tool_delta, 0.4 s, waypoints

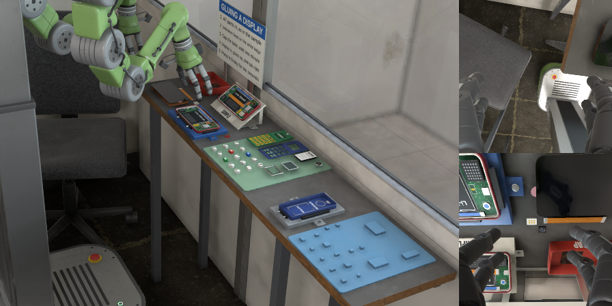R -59 906 2008, 28 95 14, -47 1 88, 88, tips 18 -52 146, 18 52 146, -18 52 147, -18 -52 147. L -297 883 2176, 0 100 0, 57 0 -82, 126, tips 18 74 147, 18 -74 147, -18 -74 147, -18 74 147. Base. Camera 961, 2 49 87, 100 -5 0

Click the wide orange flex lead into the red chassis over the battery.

R497562518500507500501t500500500i500500500m500500500r500500500 L500500500 B500500500
